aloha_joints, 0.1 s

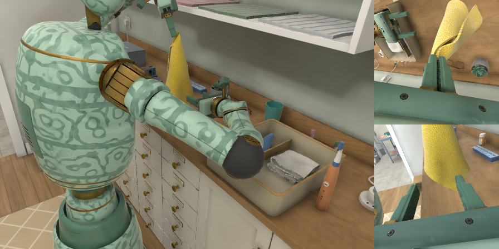R joints 61 69 -69 124 -35 37 -98, 401 -105 171, 7 99 -14, 100 -7 0, 60. L joints 120 41 -71 110 150 -105 82, 422 87 357, 10 -44 -89, 49 80 -34, 3. Torso joints 276. Base. Camera -200 -855 600, 52 70 -49, 81 -58 3
[2.093, 0.713, -1.236, 1.917, 2.620, -1.837, 1.434, 0.02, 1.058, 1.206, -1.210, 2.166, -0.618, 0.653, -1.718, 0.54, 0.276, 0.000, 0.000, 0.000]

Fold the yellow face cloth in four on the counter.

[2.143, 0.696, -1.295, 1.897, 2.653, -1.848, 1.548, 0.03, 1.059, 1.206, -1.211, 2.166, -0.618, 0.652, -1.717, 0.54, 0.276, 0.000, 0.000, 0.000]
